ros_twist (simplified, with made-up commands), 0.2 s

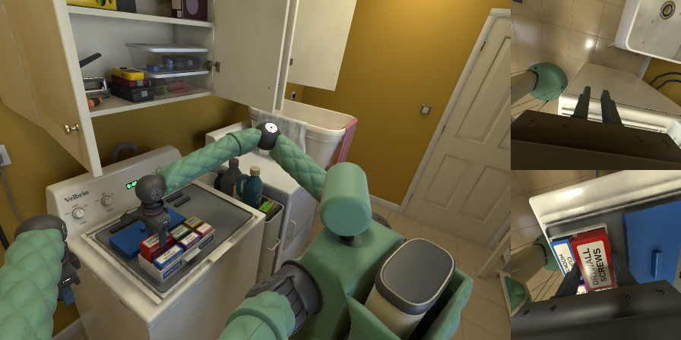R 520 389 116, 0 0 -100, 96 28 0, 54. L 415 657 148, 0 0 -100, 96 28 0, 20. Base. Camera -169 602 785, 64 -60 -48, -64 -77 10

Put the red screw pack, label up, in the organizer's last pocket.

right_twist: {linear: {x: -0.006, y: 0.001, z: -0.104}, angular: {x: 0.00, y: 0.00, z: 0.00}}
right_gripper: {position: 0.051}
left_twist: {linear: {x: -0.002, y: 0.001, z: 0.000}, angular: {x: 0.00, y: 0.00, z: 0.00}}
left_gripper: {position: 0.020}
cmd_vel: {linear: {x: 0.000, y: 0.000}, angular: {z: 0.00}}
